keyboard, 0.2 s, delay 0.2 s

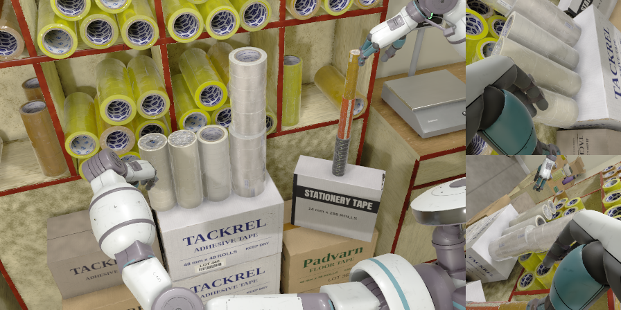R 397 707 1280, -13 90 41, -96 -1 -29, 35, tips 21 20 153, 21 96 155, 9 54 92. L -334 1016 1060, -27 92 28, -69 1 -72, 55, tips 21 -20 153, 30 -95 155, 6 -95 155. Camera 2122, -2 64 77, 100 4 0

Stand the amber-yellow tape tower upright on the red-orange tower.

R> d2 f1 s6
